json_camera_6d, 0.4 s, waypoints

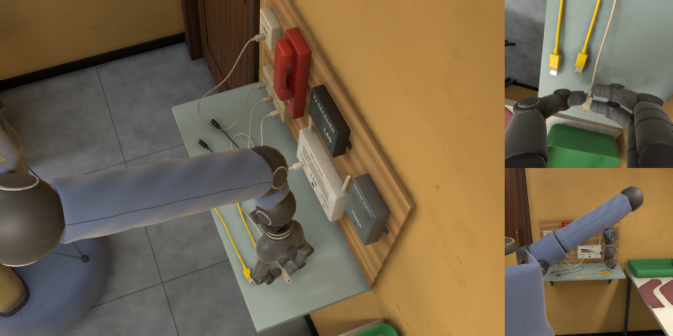R 68 232 1273, 9 61 79, 80 -51 31, 6, tips 0 -16 159, 15 13 160, -15 13 161. Base. Camera 1238, 0 -53 -85
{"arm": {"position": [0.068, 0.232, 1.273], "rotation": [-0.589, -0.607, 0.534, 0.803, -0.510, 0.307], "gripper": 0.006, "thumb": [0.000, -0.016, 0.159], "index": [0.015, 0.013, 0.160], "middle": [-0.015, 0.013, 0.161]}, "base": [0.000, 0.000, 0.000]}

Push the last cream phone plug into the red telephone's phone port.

{"arm": {"position": [0.057, 0.191, 1.255], "rotation": [-0.676, -0.539, 0.503, 0.730, -0.585, 0.354], "gripper": 0.000, "thumb": [0.000, -0.011, 0.157], "index": [0.015, 0.010, 0.159], "middle": [-0.015, 0.009, 0.158]}, "base": [0.000, 0.000, 0.001]}
